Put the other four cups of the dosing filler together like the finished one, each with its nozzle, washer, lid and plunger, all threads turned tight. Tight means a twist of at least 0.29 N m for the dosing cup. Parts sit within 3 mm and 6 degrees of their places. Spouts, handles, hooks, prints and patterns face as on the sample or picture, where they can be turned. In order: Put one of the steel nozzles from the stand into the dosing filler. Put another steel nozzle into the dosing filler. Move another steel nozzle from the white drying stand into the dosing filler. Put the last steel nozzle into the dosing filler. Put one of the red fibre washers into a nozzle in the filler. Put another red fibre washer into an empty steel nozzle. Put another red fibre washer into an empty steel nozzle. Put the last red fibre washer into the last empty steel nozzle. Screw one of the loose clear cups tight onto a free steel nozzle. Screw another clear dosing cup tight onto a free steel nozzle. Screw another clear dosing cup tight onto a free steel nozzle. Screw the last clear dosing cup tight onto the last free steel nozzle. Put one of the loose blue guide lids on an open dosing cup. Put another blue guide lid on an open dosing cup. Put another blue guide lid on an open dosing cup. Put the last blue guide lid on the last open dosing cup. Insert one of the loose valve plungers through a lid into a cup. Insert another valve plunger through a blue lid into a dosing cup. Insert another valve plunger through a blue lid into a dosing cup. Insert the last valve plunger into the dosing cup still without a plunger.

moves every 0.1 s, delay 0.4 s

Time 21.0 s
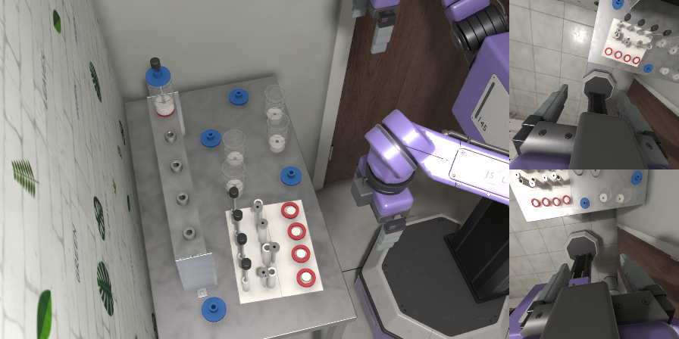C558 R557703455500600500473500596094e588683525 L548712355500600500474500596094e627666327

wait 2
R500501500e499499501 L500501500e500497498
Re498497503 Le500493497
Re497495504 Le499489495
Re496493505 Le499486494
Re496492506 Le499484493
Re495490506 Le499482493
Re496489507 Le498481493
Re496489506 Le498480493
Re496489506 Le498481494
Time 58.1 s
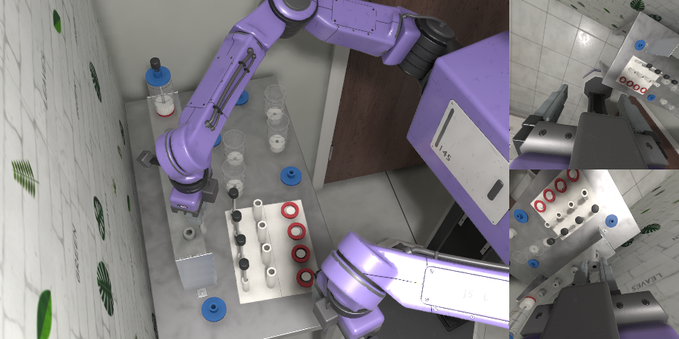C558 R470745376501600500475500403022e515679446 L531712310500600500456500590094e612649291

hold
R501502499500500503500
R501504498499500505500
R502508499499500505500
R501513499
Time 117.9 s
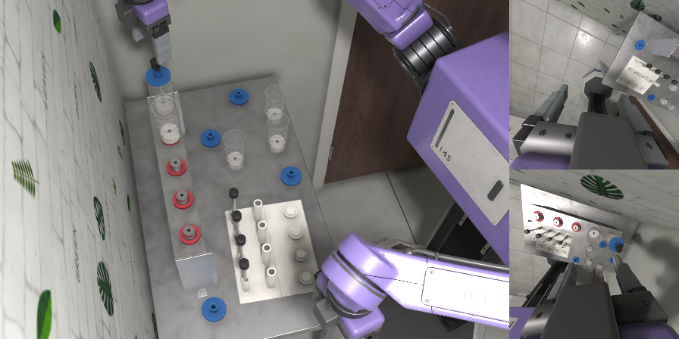C558 R452698441500600500436499577069e530659466 L531712310500600500456500590094e612649291

R528562507500492500500e510528541
R527562507500492500500e508531537
R526563508500493499500e507533532
R525563508500493500500
R525563508500493500500
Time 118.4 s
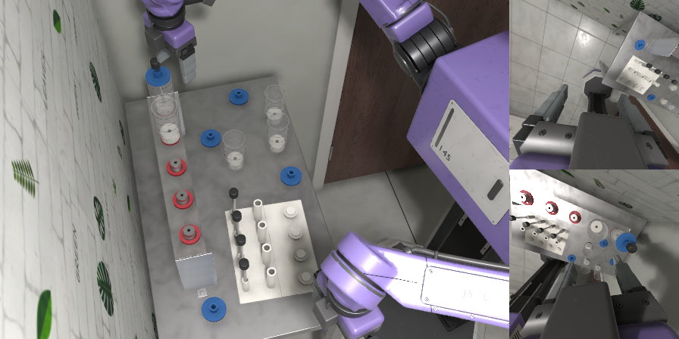C558 R461716444500600500430500572069e536663482 L531712310500600500457500590094e612649291

R525562507499492500500e509541526
R526563507499492499500e509555526
R526563507500492499500e510565524
R525562508500493500500e514563520
R524561509500493500500
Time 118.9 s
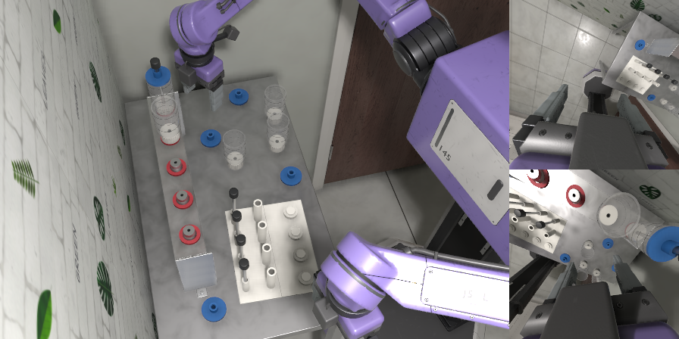C558 R473746448500600501422499562069e539678496 L531712310500600500456500590094e612649291

R521553508500494500500
R517541505500495500500
R510524503
R505512501
hold
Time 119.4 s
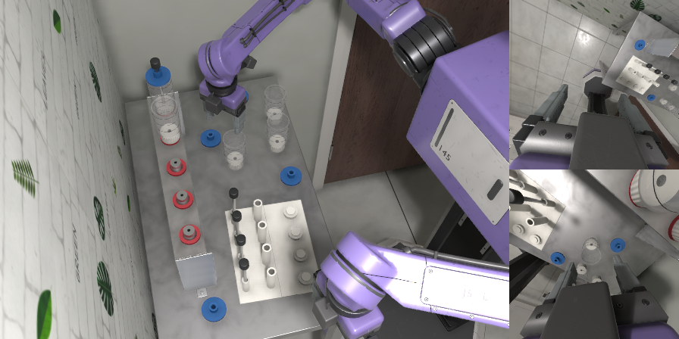C558 R484774451500600500415500553069e544702506 L531712310500600500456500590094e612649291

hold
hold
R500507500
R500515500
R500523501
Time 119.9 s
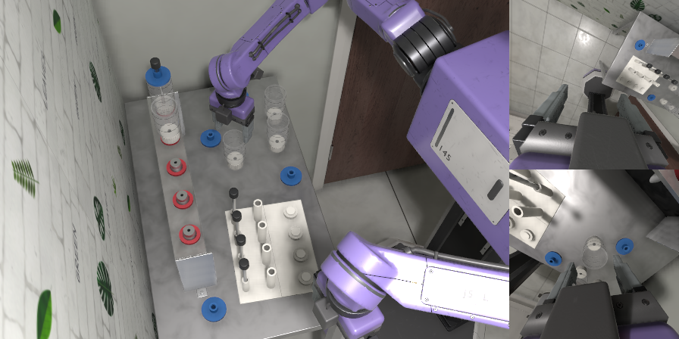C558 R487782452500600500413500550069e548709507 L531712310500600500456500590094e612649291

R500526500500499500500e483475490
R500527500e482477487
R500525499e482483486
R500518500
R500511500
hold
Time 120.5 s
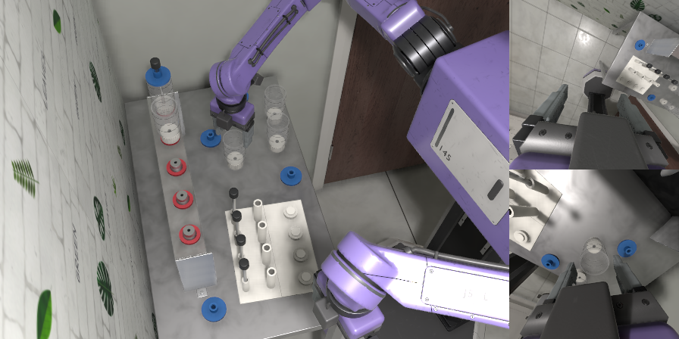C558 R487789452500600500413500550069e544702505 L531712310500600500456500590094e612649291

hold
hold
R500500500500500500486
hold
hold
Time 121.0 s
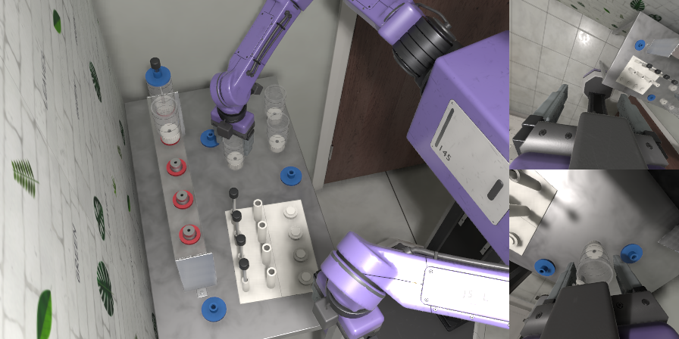C558 R487796452500600500413500549069e539697501 L531712310500600500456500590094e612649291

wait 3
R500493500
R500483498
R497468490500499500500
R496456482500497500500
R493448473501496500500
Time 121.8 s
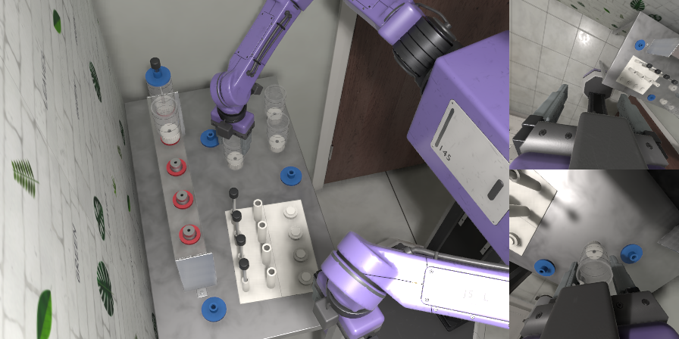C558 R487797452500600500413500549056e539697501 L531712310500600500456500590094e612649291

R492446467500495500500
R490447462500495500500e483463477
R489449459500495500500e482463472
R488451456500496500500e481463467
R488453454500496500500e482464463
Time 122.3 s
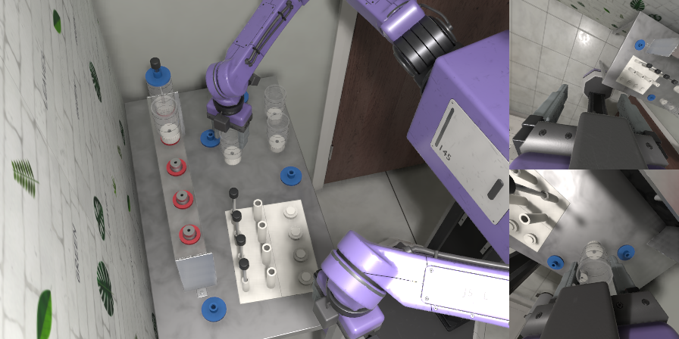C558 R485781446500600500411500546056e540695502 L531712311500600500456500590094e612649291

R488456452500495499500e483468460
R487459450499495499500
R486462448499495500500
R486465446499496500500
R485468444500495500500
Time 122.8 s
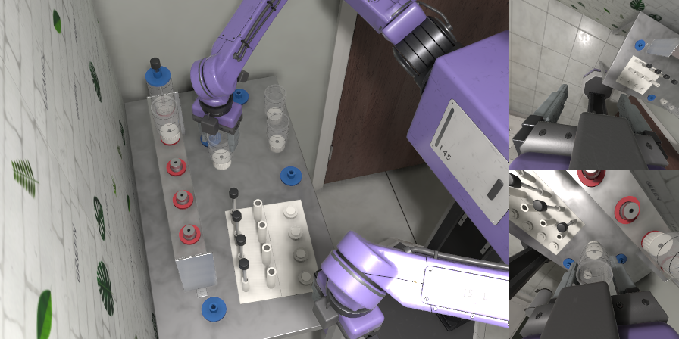C558 R480759427500600500409500540056e532679490 L531712310500600500456500590094e612649291

R485472442500495500500
R484476440499495500500e487495446
R484481439499496501500e488501445
R484488440499496501500e489507443
R484494443500496501500e491512443
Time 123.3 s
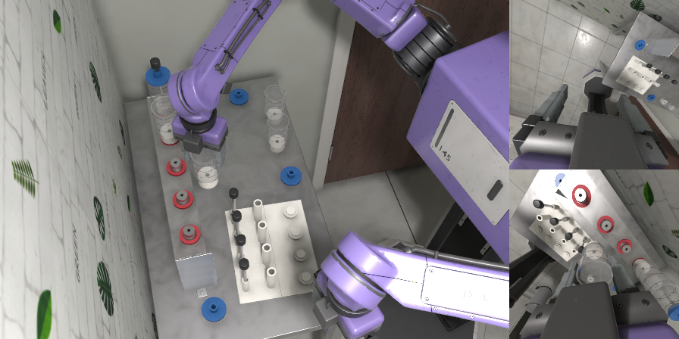C558 R474743404501600500406501533056e525668469 L531712310500600500456500590094e612650291

R487499454500496500500e494514453
R491502467
R495503483499499501500
hold
hold
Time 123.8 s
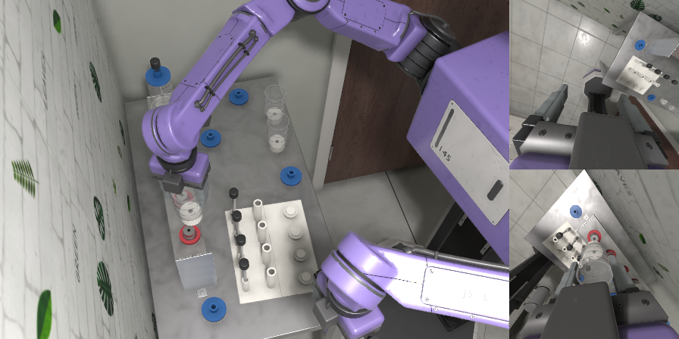C558 R467737381501600500404501528056e520668444 L531712310500600500456500590094e612650291

hold
hold
R499503504
R500506508
R500510513
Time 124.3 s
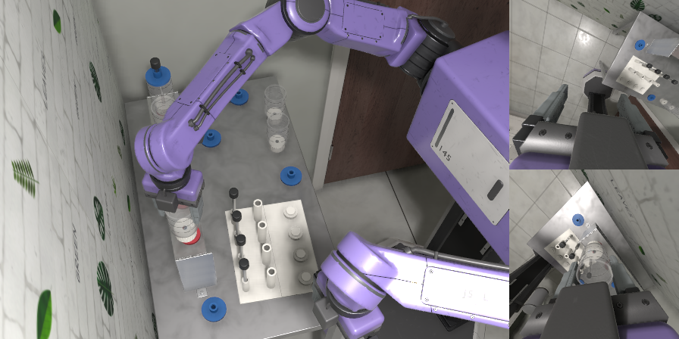C558 R465737372500600500403500526056e519671435 L531712310500600500456500590094e612649291

R501513514500500499500
R501515511
R501516506
R500516502501500500500
R500515500
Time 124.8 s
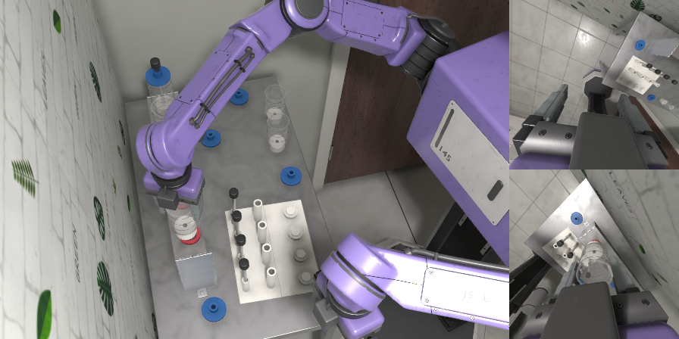C558 R465740375500600500403500526056e519671438 L531712310500600500456500590094e612649291

R500512500
R501509500500502500497
R501505500500511500500
R500502500500523500500
R499501499500541500500e504493494
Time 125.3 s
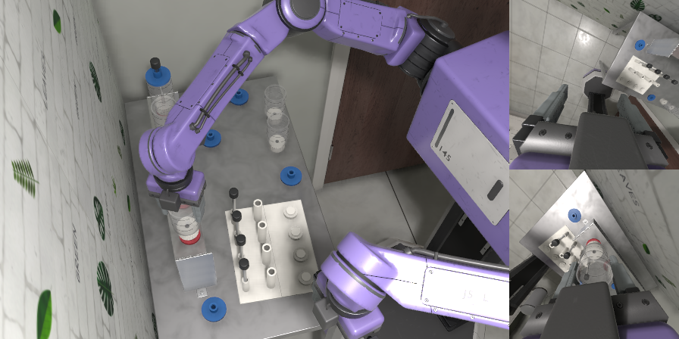C558 R465746377501600500403501526056e518673439 L531712310500600500456500590094e612649291

R500501499500554500500
R500501499501563500500
R500501499501566500500e508488487
R500501499501567500500
R500501499501567500500
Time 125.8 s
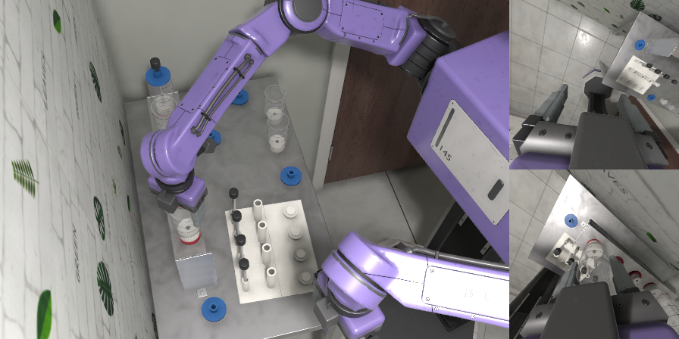C558 R465748377501600500412501547056e518672438 L531712310500600500456500590094e612649291

R500501499501566500500
R500501499501566500500e510490483
R500501499502566500500
R500501499502567500500
R500501499502566500500e511494481
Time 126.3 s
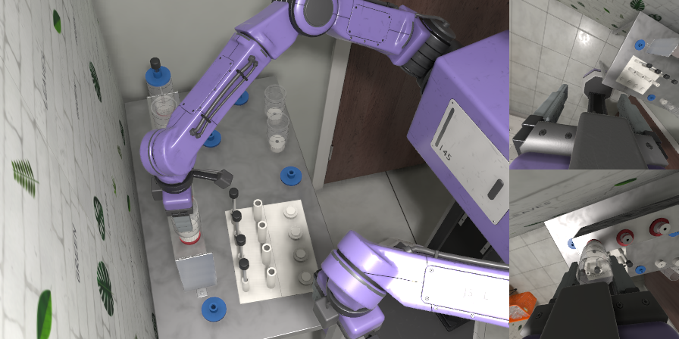C558 R465748377501600499500501600056e521667433 L531712311500600500456500590094e612649291

R500501499502566500500
R500501499502566500500
R500501498502565500500
R500501498501556500500
R500501498501543500500
